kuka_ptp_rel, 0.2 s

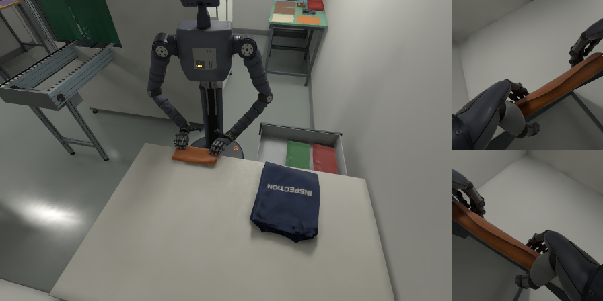R joints -7 27 -54 86 -115 -65 133, 422 -128 809, 92 5 -39, 39 2 92, 62, tips 15 7 124, 21 83 125, 4 85 125, -12 86 122, -27 89 109. L joints 5 27 -61 81 -127 -50 150, 456 45 808, 82 -41 -39, -35 18 -92, 60, tips 15 -10 124, 21 -84 125, 4 -85 125, -12 -85 121, -27 -83 111. Torso joints 760. Base. Camera 1262 144 1767, -66 -2 -75, -2 100 -1

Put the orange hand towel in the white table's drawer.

R: PTP_REL {A1 -0.22, A2 0.17, A3 0.07, A4 0.67, A5 0.14, A6 0.15, A7 -0.43}
R: GRIP(54.4)
R: SET_thumb({thumb_x 0.0, thumb_y 2.3, thumb_z 0.0})
R: SET_index({index_x 0.0, index_y -2.4, index_z 0.0})
R: SET_middle({middle_x 0.0, middle_y -3.0, middle_z 0.0})
R: SET_ring({ring_x 0.0, ring_y -3.1, ring_z 0.0})
R: SET_little({little_x 0.0, little_y -3.6, little_z -0.1})
L: PTP_REL {A1 -0.20, A2 0.23, A3 0.15, A4 0.71, A5 0.22, A6 0.30, A7 -0.40}
L: GRIP(50.6)
L: SET_thumb({thumb_x 0.0, thumb_y -2.3, thumb_z 0.0})
L: SET_index({index_x 0.0, index_y 3.3, index_z 0.0})
L: SET_middle({middle_x 0.0, middle_y 3.0, middle_z 0.0})
L: SET_ring({ring_x 0.0, ring_y 3.0, ring_z 0.0})
